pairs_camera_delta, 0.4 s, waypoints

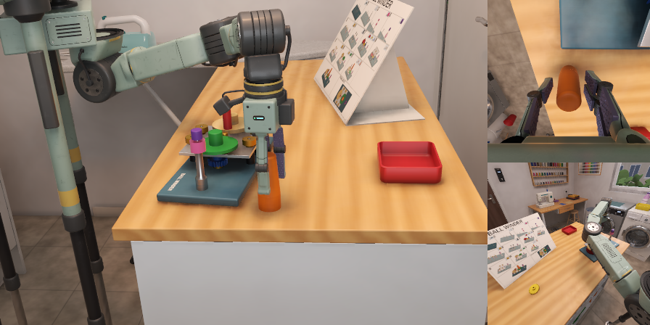R 42 23 984, 6 92 40, 26 -40 88, 56. Base. Camera 473, -6 -92 -40

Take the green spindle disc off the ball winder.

position x=-13 y=-73 z=-20 grip=-14
